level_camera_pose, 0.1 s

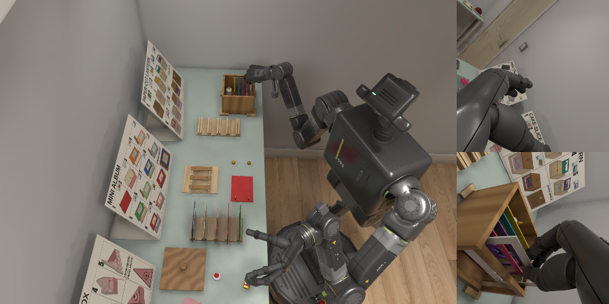R 130 1236 1384, -6 80 60, -99 -10 3, 0, tips 15 42 124, 25 53 125, 6 54 125, -10 43 56, -22 42 51. L 68 897 375, -100 0 3, 3 5 100, 96, tips 15 12 123, 21 -106 124, 4 -106 125, -13 -107 122, -28 -104 102. Base. Camera 1393, 1 79 61, 100 -1 0
R532809596494580560401490503000t500500500i500500500m500500500r500500500l500500500 L517724344400500503503505600096t500500500i500500500m500500500r500500500l500500500 B500500500

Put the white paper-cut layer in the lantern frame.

R533813596493580560401490503000t504521491i496489495m500490495r500499500
